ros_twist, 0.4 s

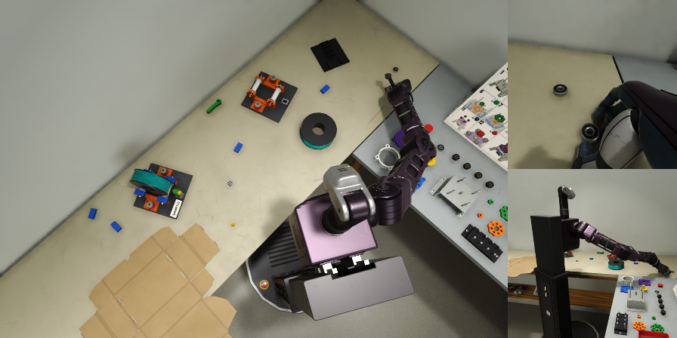R 574 -535 5, 49 7 -87, 15 -99 0, 21, tips 14 16 90, 14 63 91, 6 36 63, -8 34 55, -18 33 50. Base. Camera -24 211 1305, 29 -6 -96, -25 -97 -1

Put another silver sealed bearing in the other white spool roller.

twist: {linear: {x: 0.001, y: 0.000, z: -0.015}, angular: {x: 0.00, y: 0.00, z: 0.00}}
gripper: {position: 0.021}
thumb: {thumb_x: 0.000, thumb_y: 0.000, thumb_z: 0.000}
index: {index_x: 0.000, index_y: 0.000, index_z: 0.000}
middle: {middle_x: 0.000, middle_y: 0.000, middle_z: 0.000}
ring: {ring_x: 0.000, ring_y: 0.000, ring_z: 0.000}
little: {little_x: 0.000, little_y: 0.000, little_z: 0.000}
cmd_vel: {linear: {x: 0.000, y: 0.000}, angular: {z: 0.000}}
